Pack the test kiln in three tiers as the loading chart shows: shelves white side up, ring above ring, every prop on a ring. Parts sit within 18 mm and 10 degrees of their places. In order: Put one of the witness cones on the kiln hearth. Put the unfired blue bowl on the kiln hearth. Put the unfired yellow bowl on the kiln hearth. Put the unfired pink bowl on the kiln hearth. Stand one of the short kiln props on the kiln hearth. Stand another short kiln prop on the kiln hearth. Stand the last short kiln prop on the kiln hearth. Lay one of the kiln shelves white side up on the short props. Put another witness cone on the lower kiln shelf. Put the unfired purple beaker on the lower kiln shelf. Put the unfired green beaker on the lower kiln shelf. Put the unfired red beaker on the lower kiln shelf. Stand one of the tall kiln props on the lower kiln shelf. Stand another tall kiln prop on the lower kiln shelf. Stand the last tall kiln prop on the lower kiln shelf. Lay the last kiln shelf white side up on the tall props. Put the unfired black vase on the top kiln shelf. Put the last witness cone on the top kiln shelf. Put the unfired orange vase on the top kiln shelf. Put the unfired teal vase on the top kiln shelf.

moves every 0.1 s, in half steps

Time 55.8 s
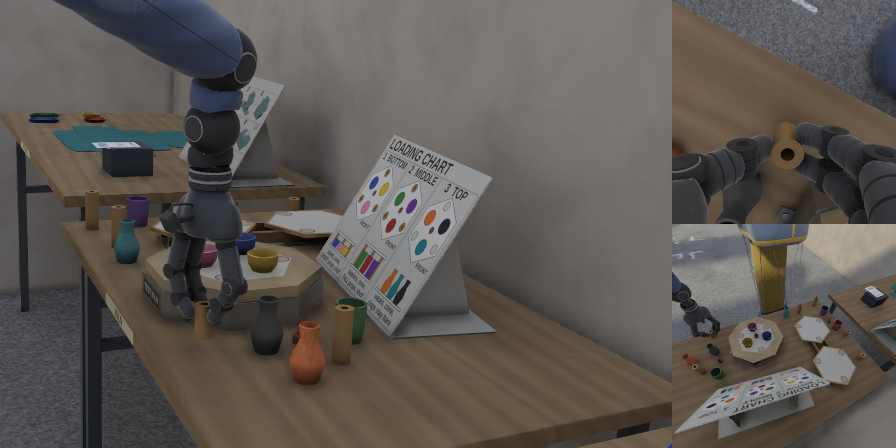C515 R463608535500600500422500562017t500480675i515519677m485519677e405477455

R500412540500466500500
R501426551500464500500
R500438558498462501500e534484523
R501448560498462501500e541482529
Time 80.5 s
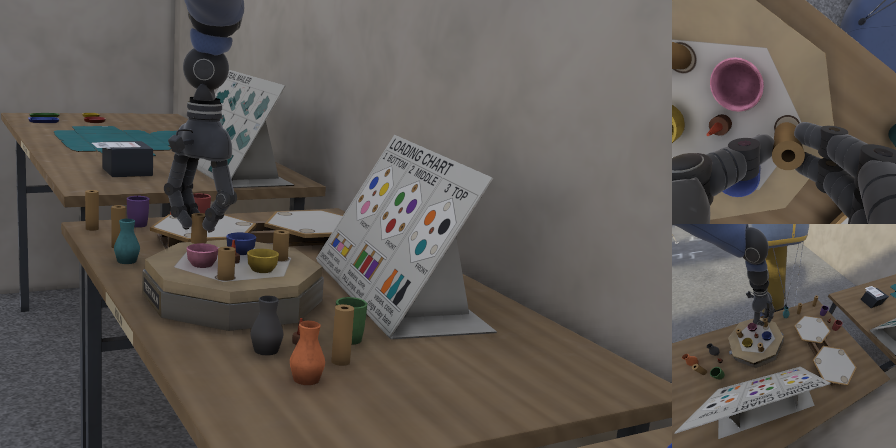C515 R449598609500600500415500553017t500480676i515519678m485520678e452462514

hold
hold
R497496499
Ri500492498m500491497
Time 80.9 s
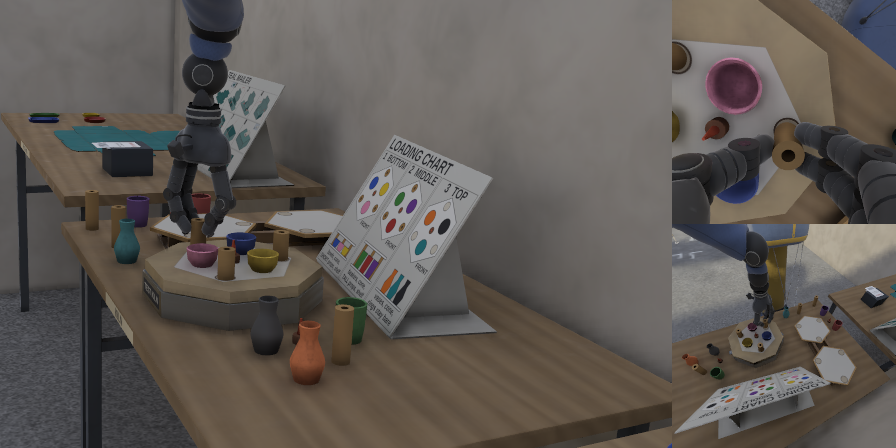C515 R448599609500600500415500553017t500480676i515519678m485520678e452463514

R498500501
R496504502
R496506500
R496506500
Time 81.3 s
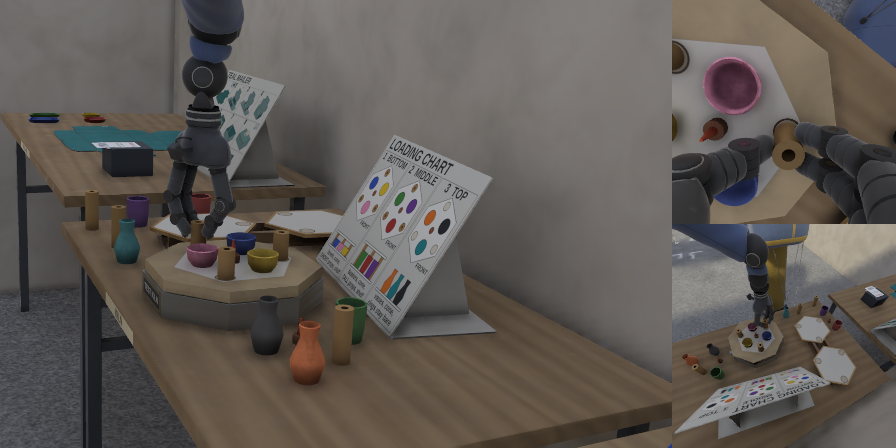C515 R448600609500600500415500553017t500480676i515519678m485520678e452463514

R497506499
R498506501
R498506501
R498496501
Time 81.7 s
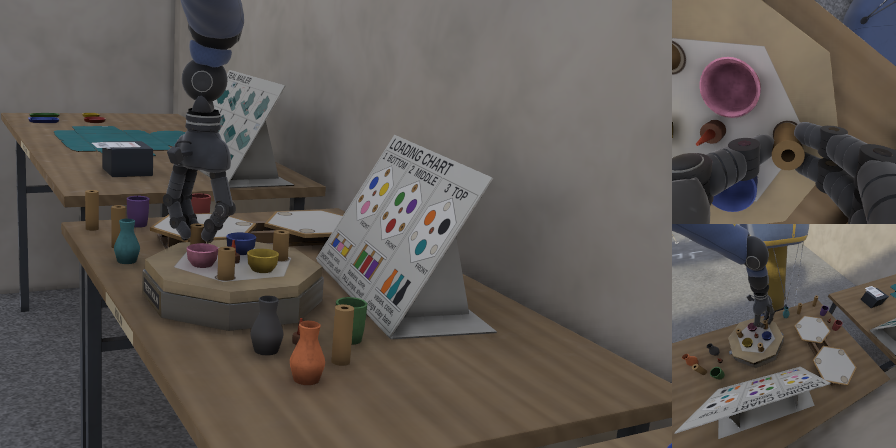C515 R448602609500600500415500553016t500480676i515519678m485520677e452464514

hold
hold
hold
hold
hold
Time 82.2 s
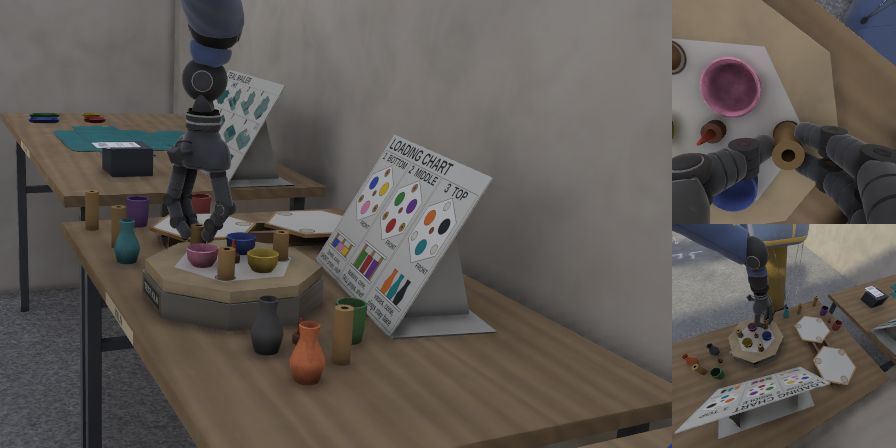C515 R448602609500600500415500553016t500480676i515519678m485520678e452464514

R496496502t500508497i500493497m500493497
Rt500503499i500497499m500497499
Rt500499500i500501500m500501500
Rt500498500i500502500m500502500
Rt500497500i500503500m500503500
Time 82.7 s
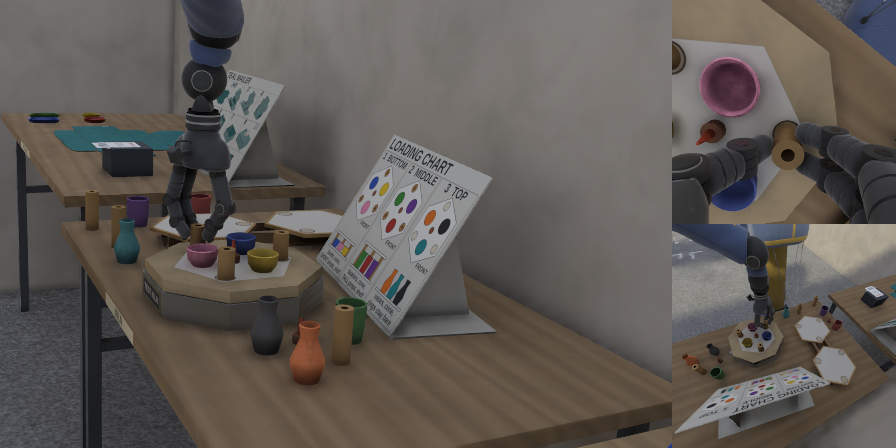C515 R448602609500600500415500553020t500478676i515520678m485522678e452464514

Rt500496500i500504500m500504500
Rt500489500i500513500m500512500
Rt500482500i500519500m500519500
Rt500483500i500517500
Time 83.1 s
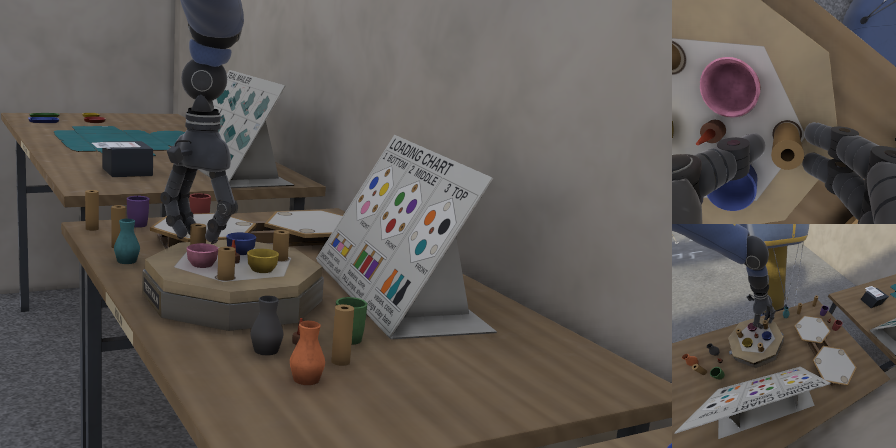C515 R448602609500600500415500553042t500467677i515532678m485533678e452464514

hold
hold
R498468501t500496500i500504500m500503500
R497440504t500489500i500511500m500511500
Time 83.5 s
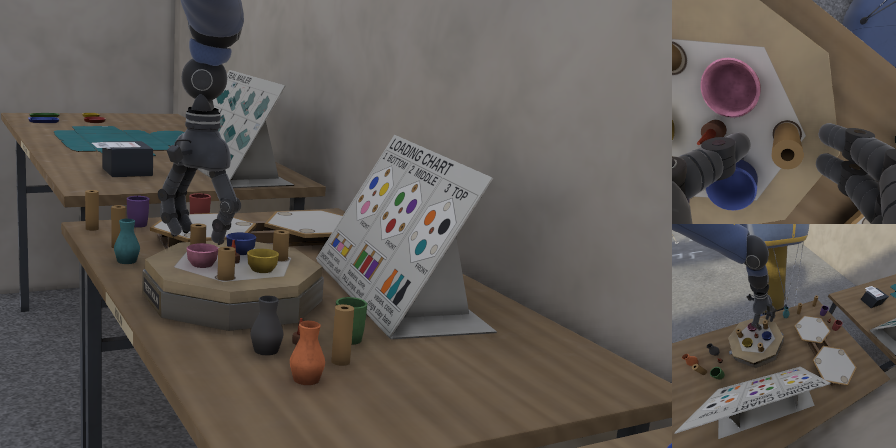C515 R448601609500600500415500553062t500457677i515542678m485542678e452463514

R495424521500504500500t500481500i500519500m500518500
R491426540499510498500t500476500i500524500m500524500e507462528
R489440572500516500500t500474500i500527500m500524500e520464562
R487458598498520501500t500473499i500527499m500522500e532474589
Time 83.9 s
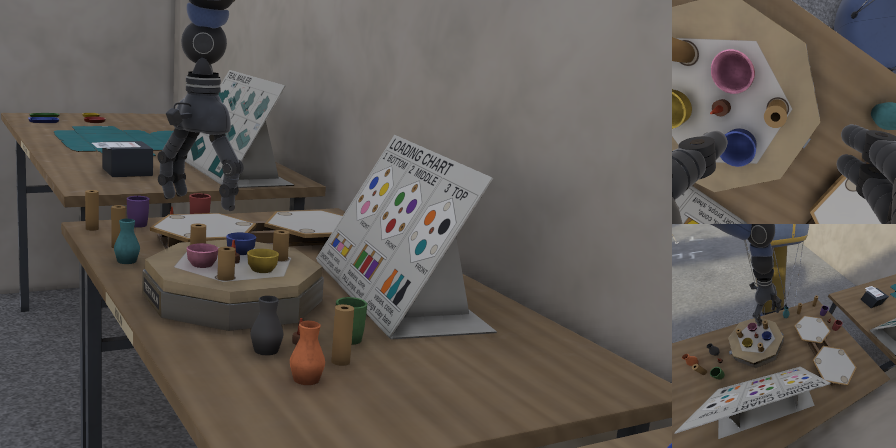C515 R447585617501600501419500558114t500431677i515568679m485567678e453455519

R484478611498526501500t500477500i500519500m500518501e535492605
R483490614500530500500e531500610
R482502612500532500500t500496501i500507500m500509500e527508612
R482508612500532500500t500499499m500506499e524516609
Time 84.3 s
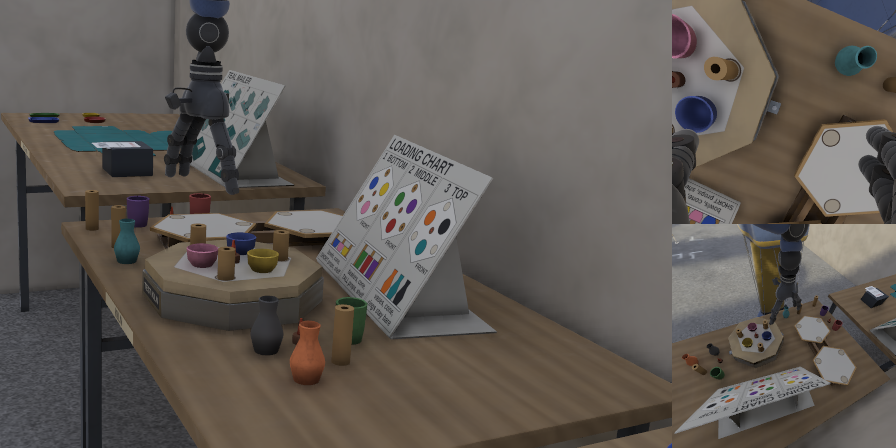C515 R444583640500600499432501574152t500408677i515588679m485586679e460454543

R484514611502532499500t500500499e518522607
R483522609502530499500e514528603
R483526609502528499500t500499500m500501500e509532603
R483532605502526499500e504538601
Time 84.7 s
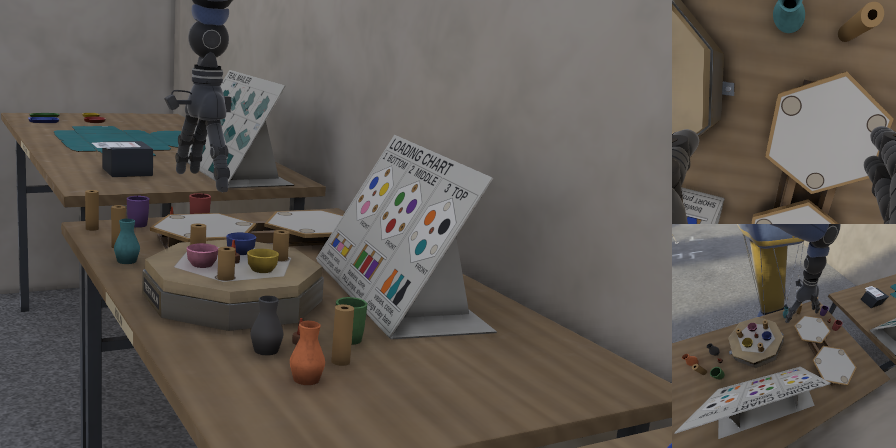C515 R441588663500600499451501587152t500408676i515591678m485590678e463459567

R486542597502522499500e500542594
R487550581502516499500
R491556554502510499500
R495556525
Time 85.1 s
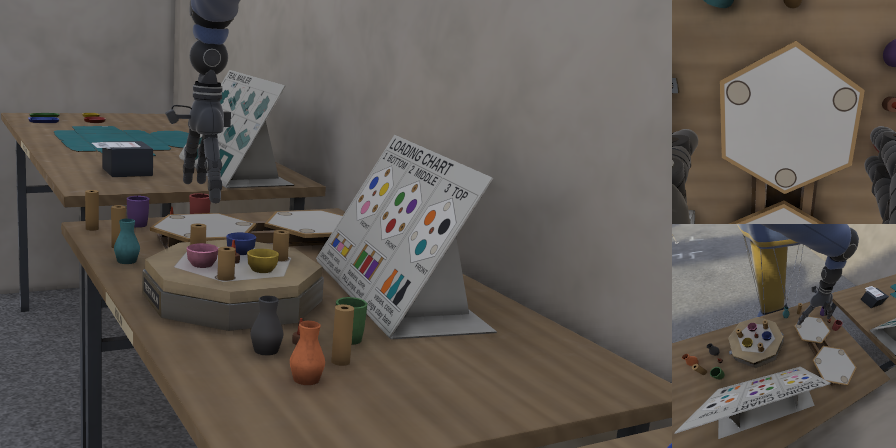C515 R439598680500600499462500593152t500408677i515591678m485591678e463468585

R496536506
hold
R498496501
hold
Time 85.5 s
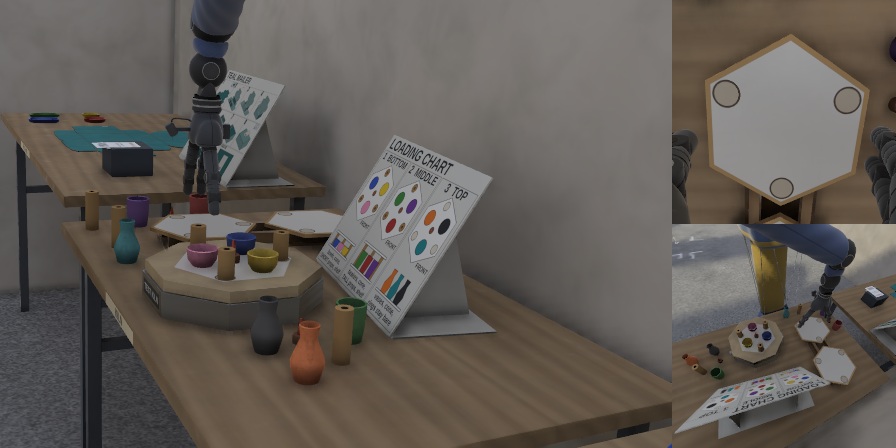C515 R439603681500600500462500593152t500408677i515591678m485591678e463471586

hold
Rt500496498i500504498m500505498
Rt500487491i500514492m500514492
Rt500479485i500522486m500522486
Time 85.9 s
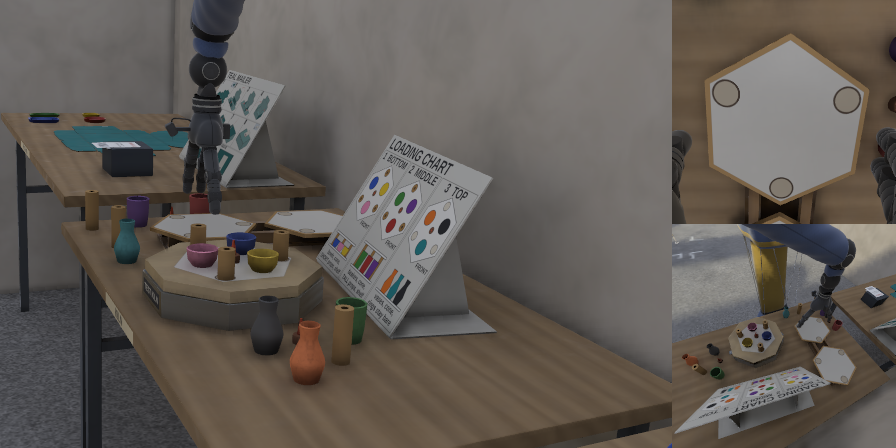C515 R439603681500600500462500593152t500400672i515599674m485599674e463471586

Rt500477482i500522485m500522485
Ri500516488m500516488
R498498501t500493493
Rt500498498
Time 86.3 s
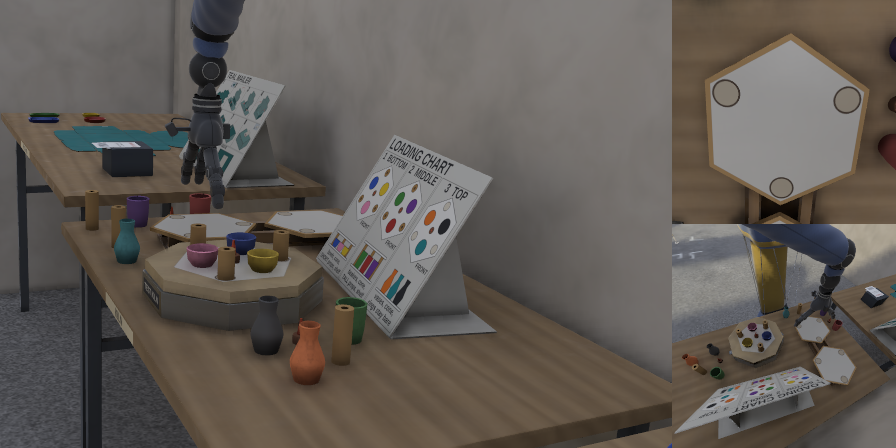C515 R439603681500600500462500593152t500381656i515618660m485617661e463471586

hold
R498502501
R499524503499500498500
R500548504
R500562504e496540520
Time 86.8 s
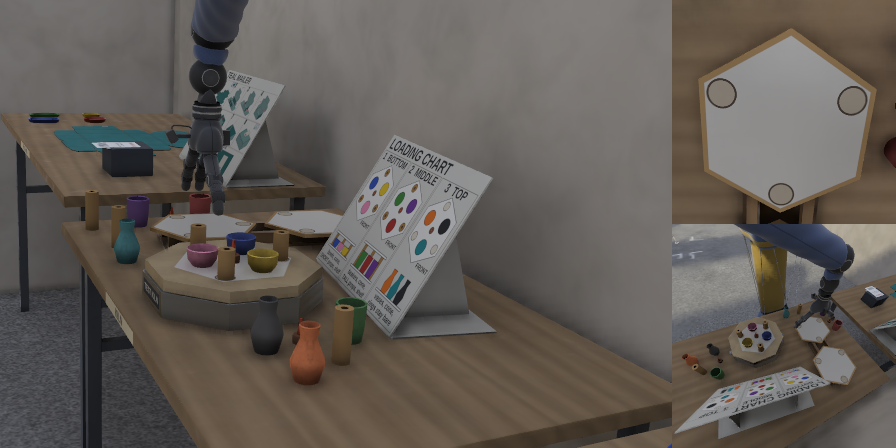C515 R439607681501600500462500593152t500381656i515618660m485617661e463475588

R501560502500498500500
R500552500
R497546499
R497532499
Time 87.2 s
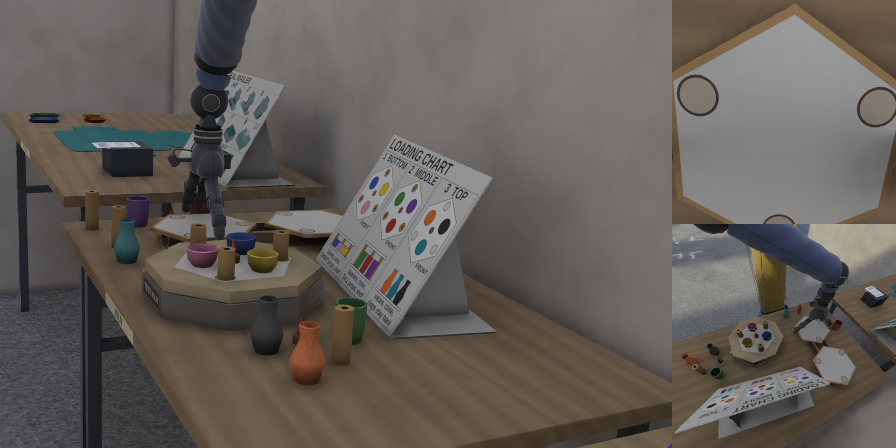C515 R440620682500600499461501592152t500381656i515618660m485617661e462482590

R497522499
R498512501
R498506501
R498502501
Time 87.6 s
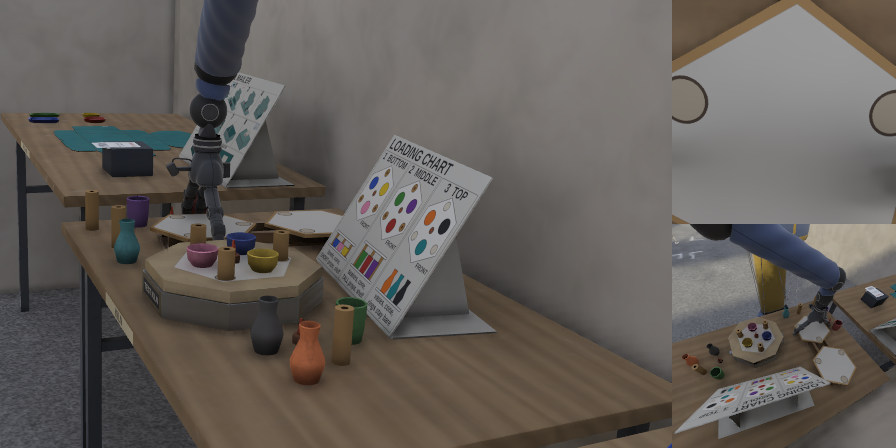C515 R440624682500600500461500592152t500381656i515618660m485617661e462485590

hold
hold
hold
R496496500t500508508i500491506m500491506
Rt500512511i500487509m500487509
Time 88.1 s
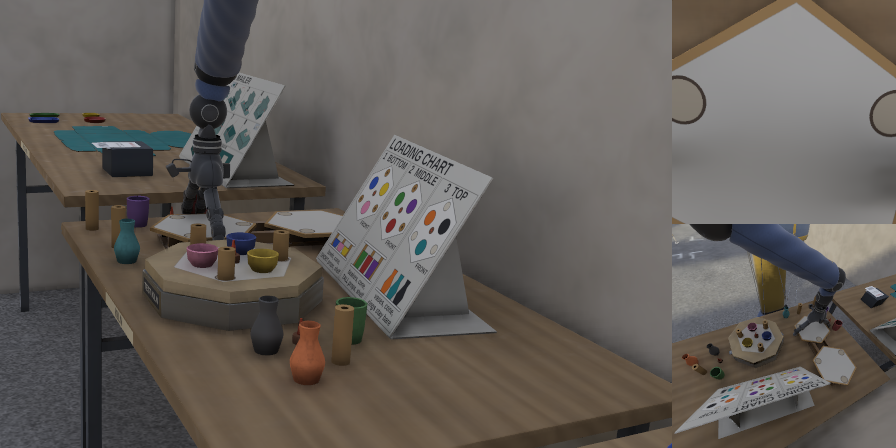C515 R439624682500600500461500592152t500382658i515617661m485616661e462485590

Rt500513511i500488508m500493505
Rt500505503i500500499m500499500
Rt500512506i500495503m500493503
R496500502500500500500t500519510i500487507m500486508
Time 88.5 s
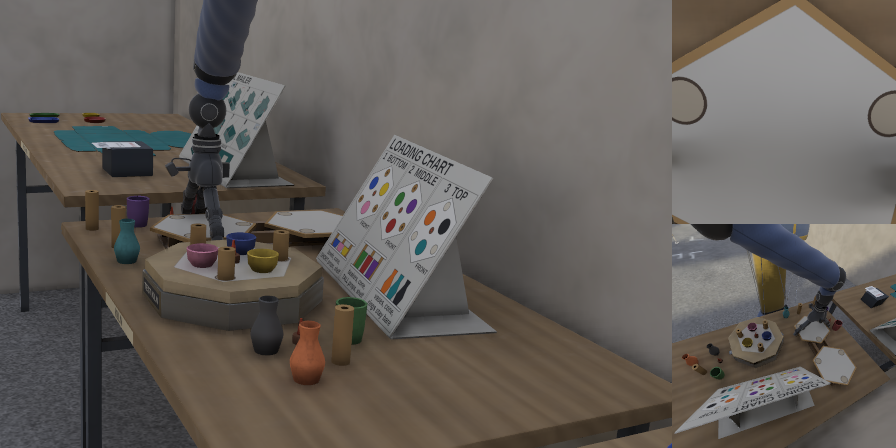C515 R439624682501600499461501592152t500386662i515614663m485614663e462485591

Rt500521511i500483510m500483510
Ri500483510m500483510
Rm500483509
Ri500484509
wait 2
R498498501
R498496501
R498492501
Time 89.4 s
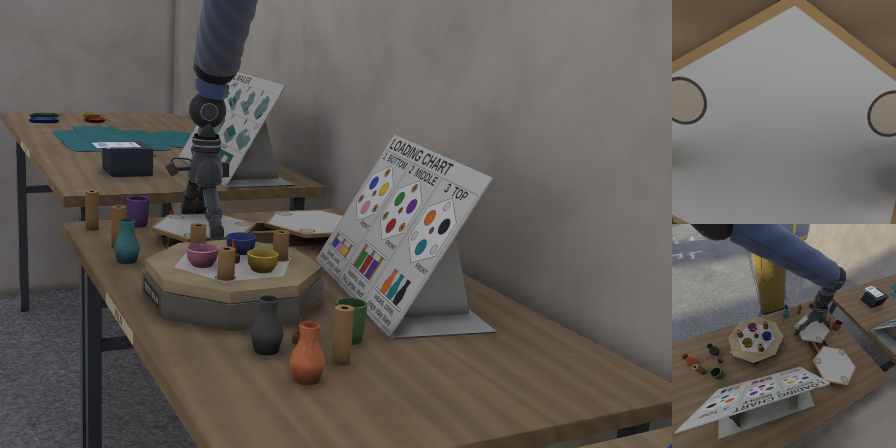C515 R439624682500600499461501592152t500388663i515613664m485612663e462485591

R498488501
R498484501
R498484501
R498486501
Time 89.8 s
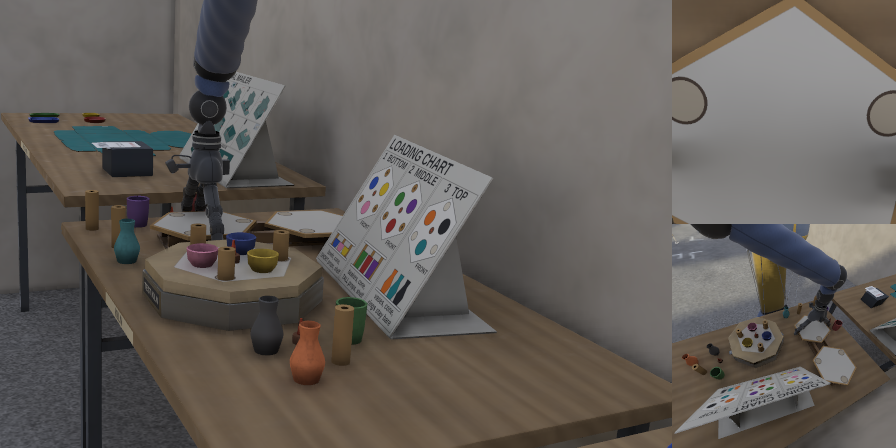C515 R439622682500600499461501592152t500388663i515613664m485612663e462484590

R496484502t500519510i500484509m500483509e501490502
Re501492502
hold
hold
hold
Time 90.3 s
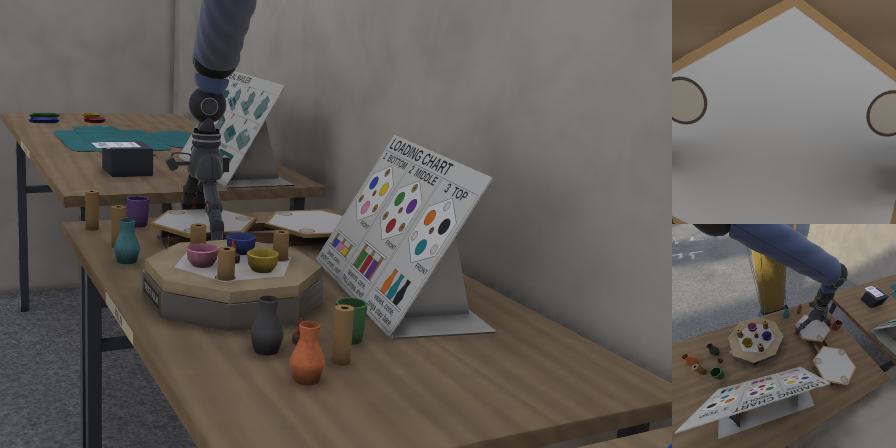C515 R439621682500600499462501592152t500388663i515612664m485612664e462482591

R497484499
R499472498
R501460493
R503458483
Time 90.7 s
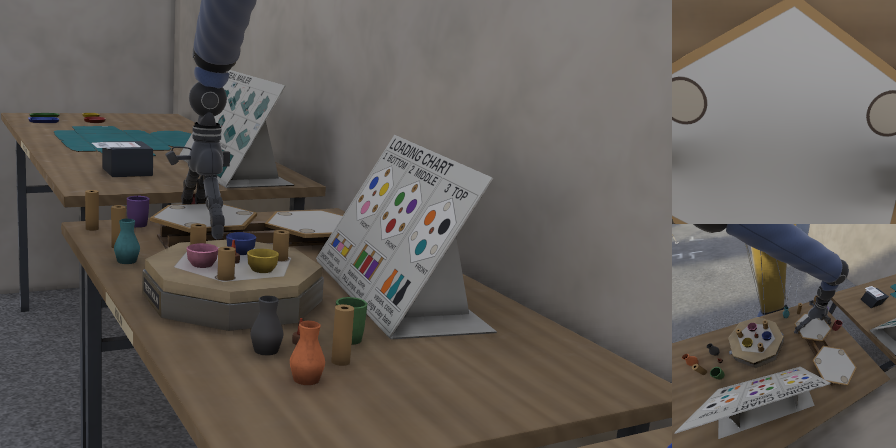C515 R439618681501600500461501592152t500388663i515612664m485612664e462480589

R506456472
R511454463t500518510i500483509m500482510e505470457
R515452450500498500500e506464445
R515454441
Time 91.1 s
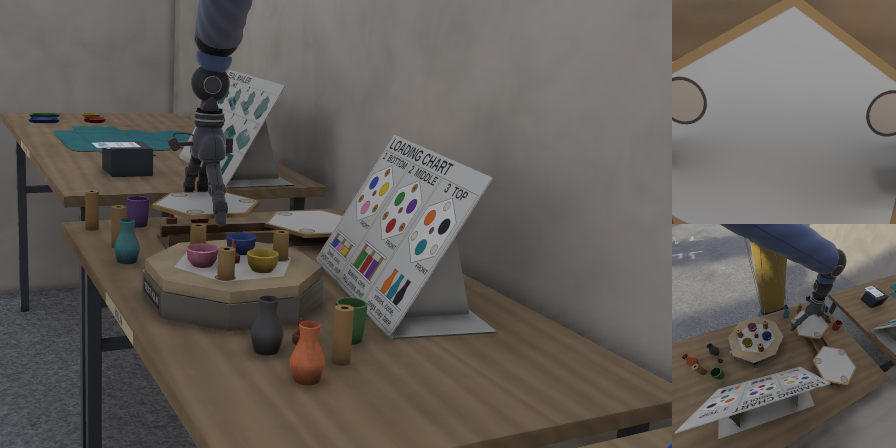C515 R442608673501600500461500592152t500388662i515612664m485612664e463473580

R518456433498498501500
R520456429498498501500e501468421
R521458427498496501500e498466420
R521460427e494474422
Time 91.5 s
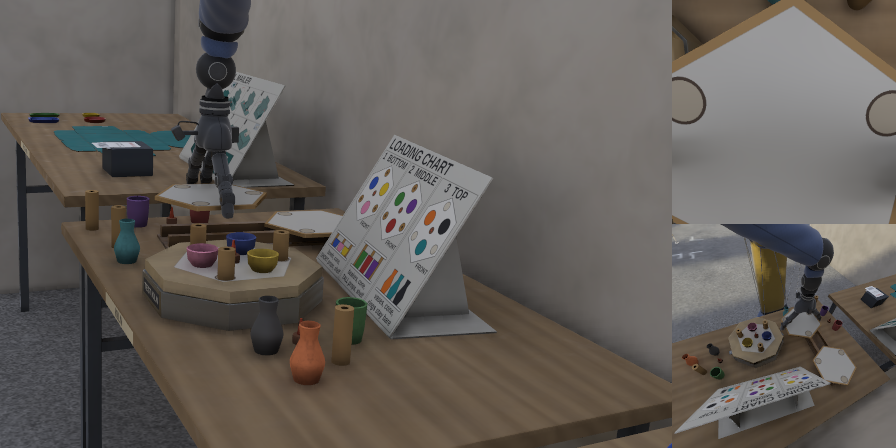C515 R446601658500600500459500591152t500387662i515612664m485611664e464467563

R521462427500498500500e491476420
R520468425500498500500e488480419
R522466424e485484418
R522466424498498501500e484482419
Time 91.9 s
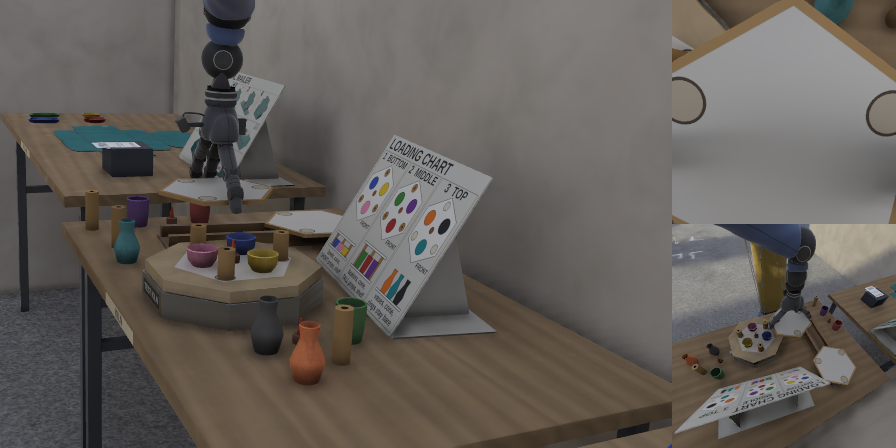C515 R452594642500600500457500590152t500387662i515612664m485611664e461462545

R522470424498496501500e481484418
R522470424e478484417
R521474422e476488416
R522474424499498498500e473490420
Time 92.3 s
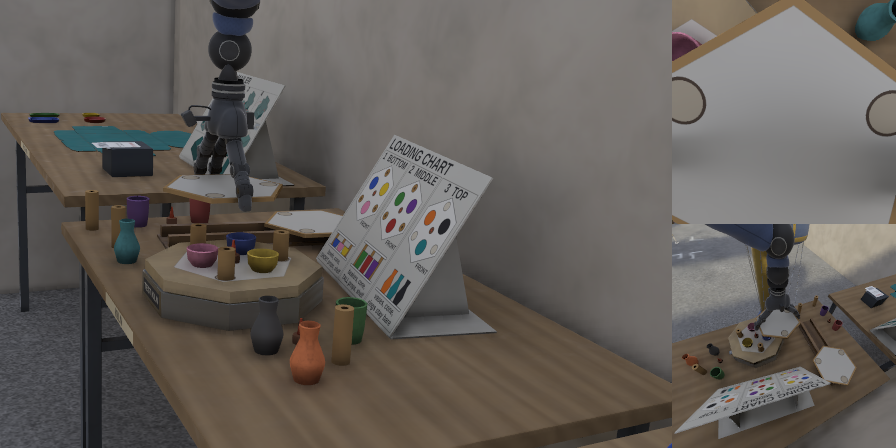C515 R456590628500600500456500590152t500387662i515612664m485611664e457458528

R522478424e471494420
R521482427e471498429
R521490431498500501500e473502437
R519498435e474506439
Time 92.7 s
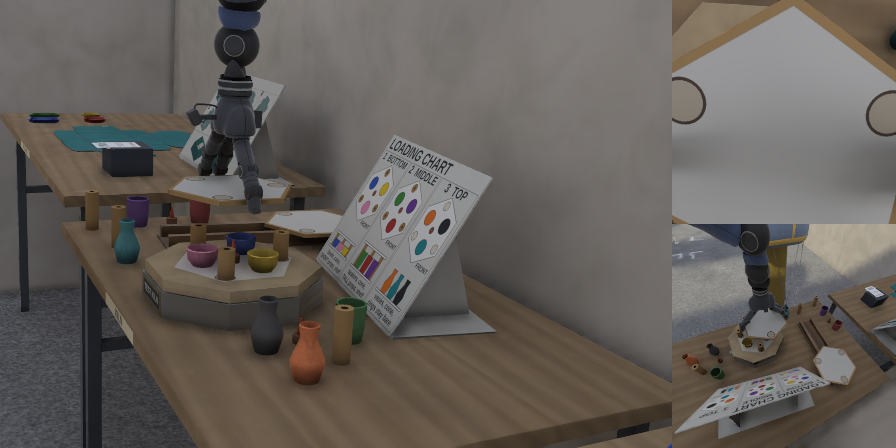C515 R462587610500600500454500589152t500387662i515612664m485611664e451457512

R516508443e478510451
R512516452e482514460
R507526465t500518509e487520471
R504528478e493516481
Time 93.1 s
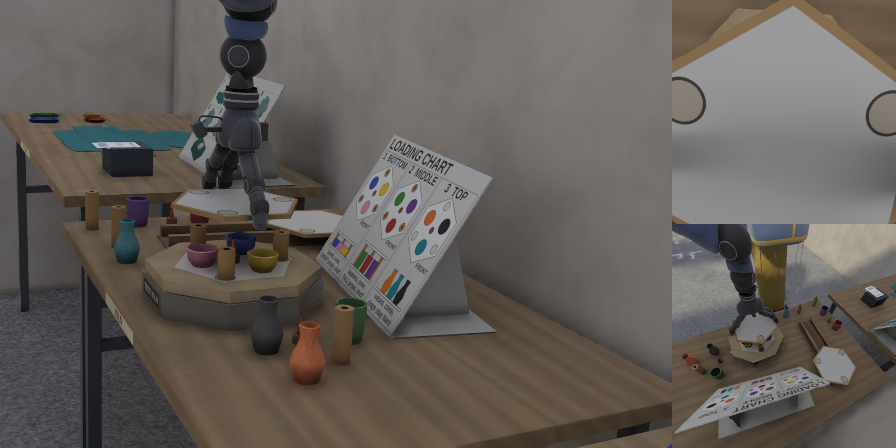C515 R465591600500600500454500589152t500387662i515611664m485611664e447460504

R501530488e498516492
R498526496
R496524500
R496518500
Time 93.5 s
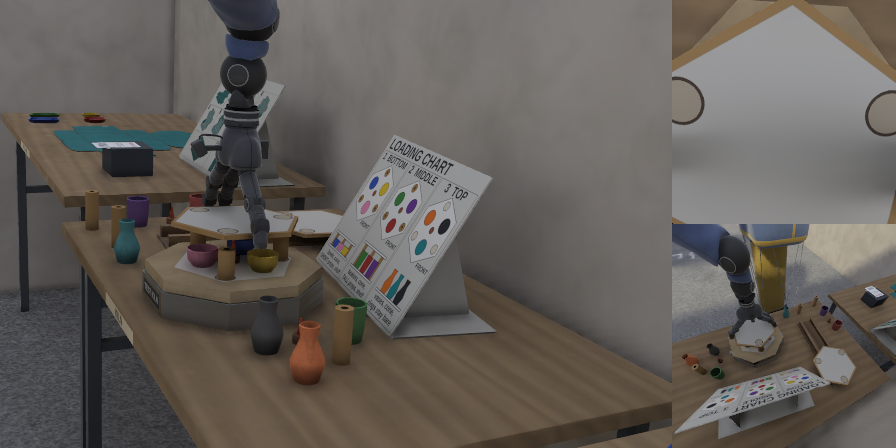C515 R466598598500600499455501589152t500387661i515611665m485611665e447463504

hold
R498496501
hold
hold
hold
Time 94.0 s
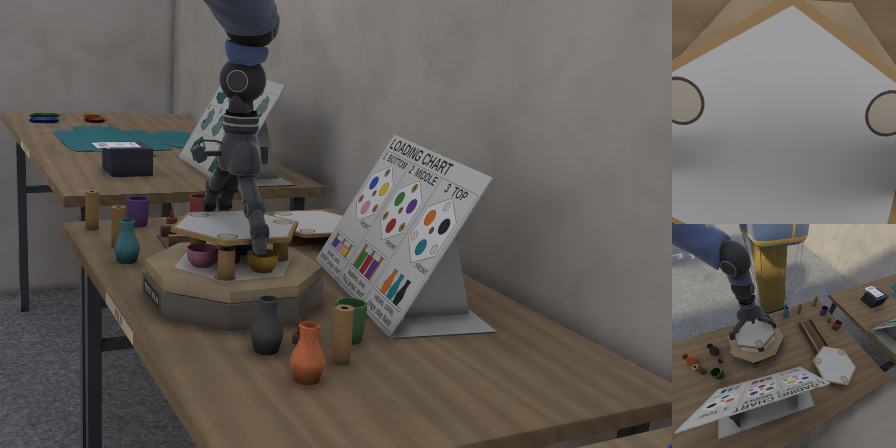C515 R466600598500600499455501589152t500387661i515611665m485611665e447464504

R496498502
R496502502t500518511i500486508
R496504502
R497502504
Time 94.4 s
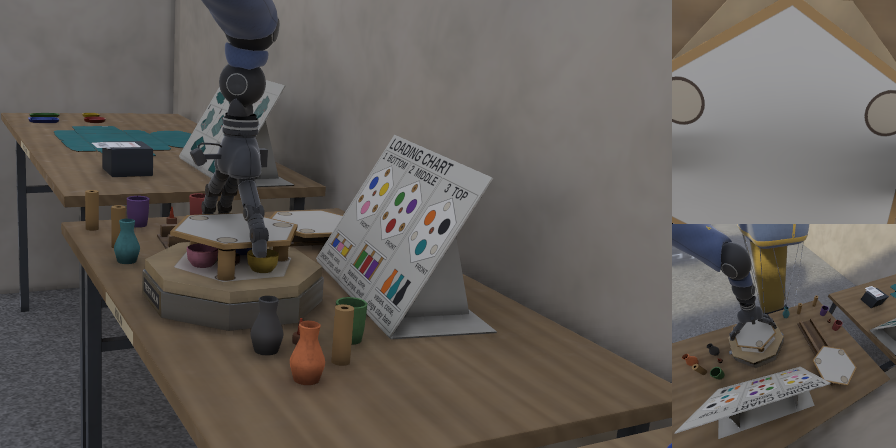C515 R466601598500600499455501589152t500386662i515611665m485611665e448465505

R497502504
R497502504
R496504502
R498504501
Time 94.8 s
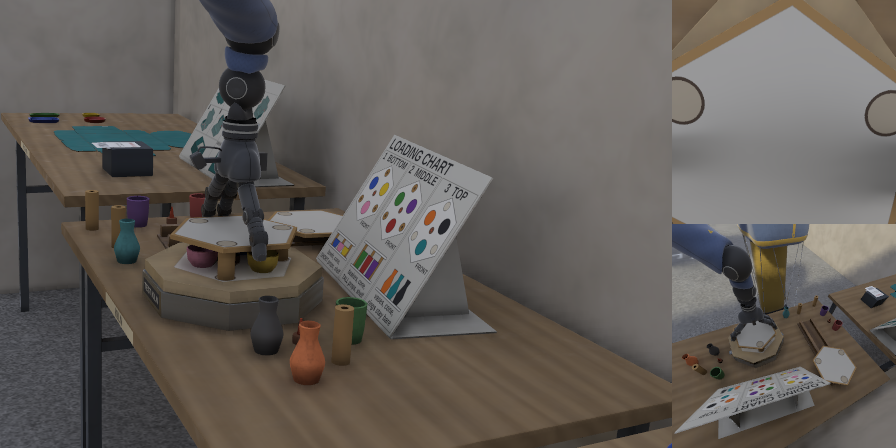C515 R465603599500600499455500589152t500386661i515611665m485611665e448466505

R497492499
R497492499
hold
hold
